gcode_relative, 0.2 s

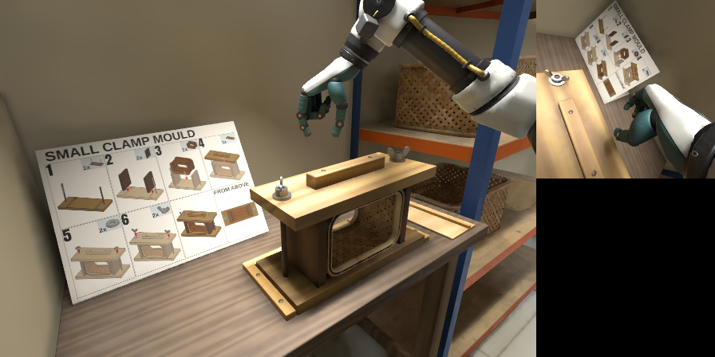R 572 -259 263, -1 1 -100, 99 11 -1, 26, tips 15 18 125, 15 75 125, 6 43 74, -10 41 66, -21 39 60. Base. Camera 388 281 379, 47 -81 -36, -87 -48 -6

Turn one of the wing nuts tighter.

G91 G1 X-11.6 Y-9.0 Z0.6 A0.0 B0.0 C6.4 S25.8
